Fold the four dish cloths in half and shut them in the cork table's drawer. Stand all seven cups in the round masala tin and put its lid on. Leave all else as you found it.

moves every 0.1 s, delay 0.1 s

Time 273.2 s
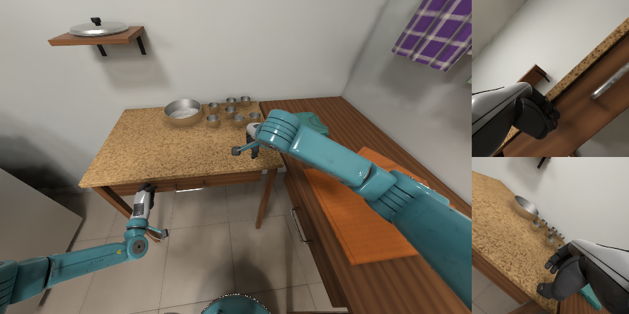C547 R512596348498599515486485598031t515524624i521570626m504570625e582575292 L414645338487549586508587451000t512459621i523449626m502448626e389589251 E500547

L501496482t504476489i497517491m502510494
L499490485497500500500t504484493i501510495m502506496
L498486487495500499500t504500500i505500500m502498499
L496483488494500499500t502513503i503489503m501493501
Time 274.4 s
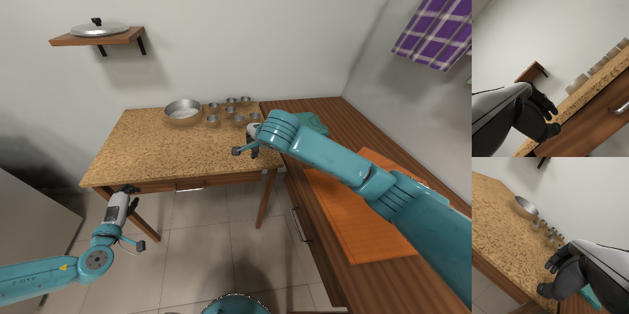C547 R512596348498599515486485598031t515524624i521570626m504570625e582575293 L411627322489568573510573433016t513469623i522438626m504439626e371567240 E500547

L492472500488500498500t501502501i499497500m500497500
L492472500488500498500
L492471500488500499500t501502501i499497500m501497500
L492471501488500499500t501502500
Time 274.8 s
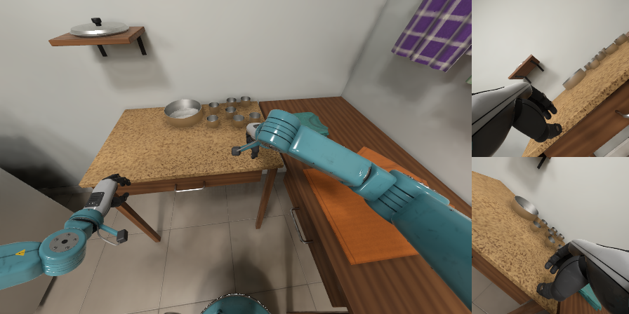C547 R512596348498599515486485598031t515524624i521570626m504570625e582575292 L408616321491580559512560421021t514471624i521435626m504436626e367553235 E500547

L492472501488500498500
L492472501488500498500t501502500i500498500m500498500
L491472500487500498500
L491472500487500498500t500503500i500497500m500497500
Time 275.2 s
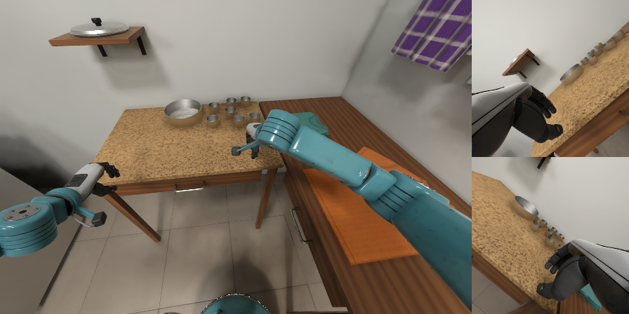C547 R512596348498599515486485598031t515524624i521570626m504570625e582575293 L405604321493589544513545412025t515473624i521433626m504433625e365541230 E500547

L493474500489500498500
L496484500493500499500
hold
hold
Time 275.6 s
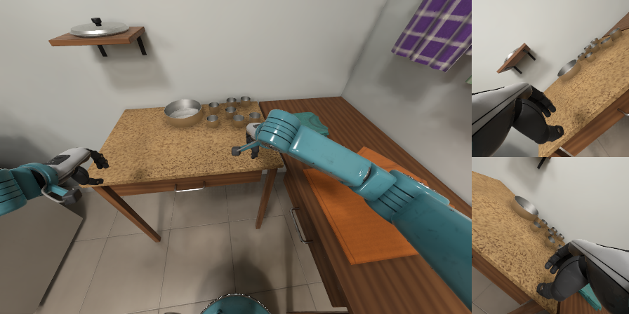C547 R512596348498599515486485598031t515524624i521570626m504570625e582575293 L402594321496595530514531406030t515476624i521430626m504430625e365535226 E500547

hold
E501498
E514481
E536452
E559420
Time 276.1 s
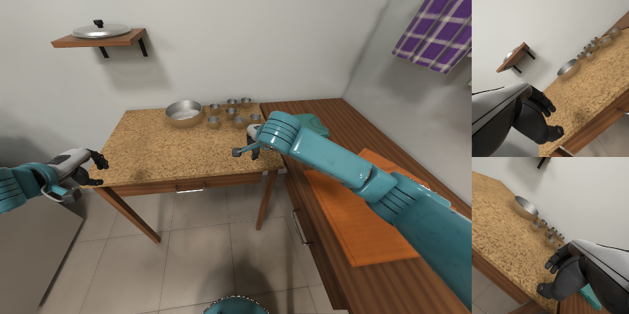C545 R513596348498599515487485598031t515524624i521570626m504570625e583575291 L403594322496595530513530406031t515476624i521430626m504430625e365535228 E501546

E574400
E575399
E560418
E536450
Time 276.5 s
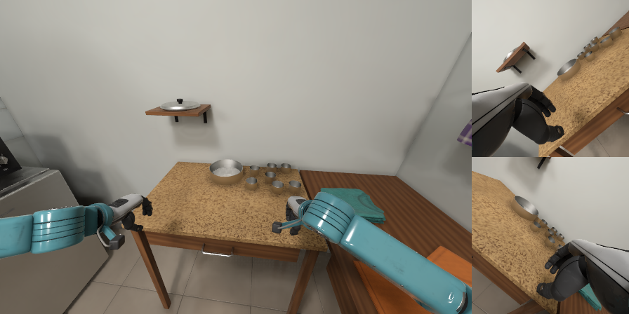C524 R546604336502599515515485598031t515524624i521570626m504570625e597583263 L433603342505595530486530406031t515476624i521430626m504430625e370544263 E517524

hold
hold
hold
hold
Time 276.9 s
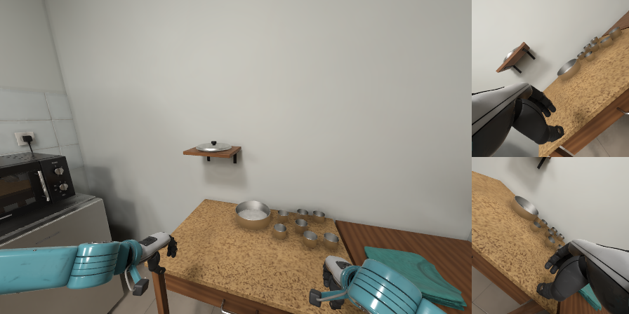C514 R560608329504599514528485595031t515524624i521570626m504570625e601587250 L448607350508595529474530408031t515476624i521430626m504430625e375548279 E524514

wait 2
E496504
E476519
E446543
E418564
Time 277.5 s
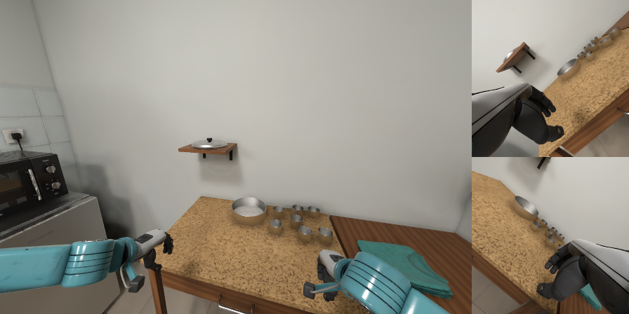C516 R554607332503599515523485596031t515524624i521570626m504570625e599586255 L442606347507595529479530407031t515476624i521430626m504430625e373547273 E521517

E408573
E419563
E449540
hold
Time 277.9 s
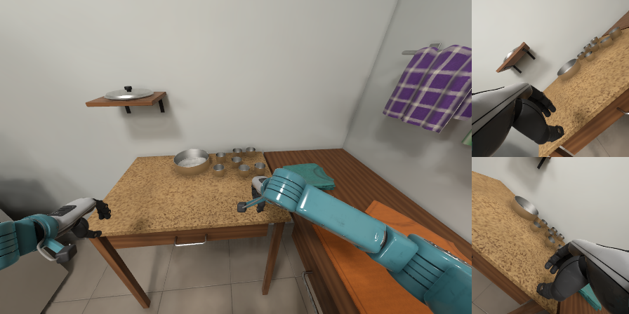C533 R512601346498599515487485598031t515524624i521570626m504570625e582580290 L402599319496595530514530406031t515476624i521430626m504430625e365540225 E500533

hold
hold
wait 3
B501500500
B506502501
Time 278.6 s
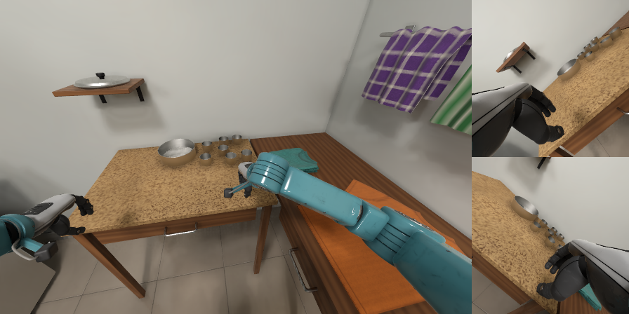C535 R506600346497599515481485597031t515524624i521570626m504570625e579579294 L398598314494595530519530406031t515476624i521430626m504430625e365539218 E497535

B514506503
B524511506
B533515508
B541519510
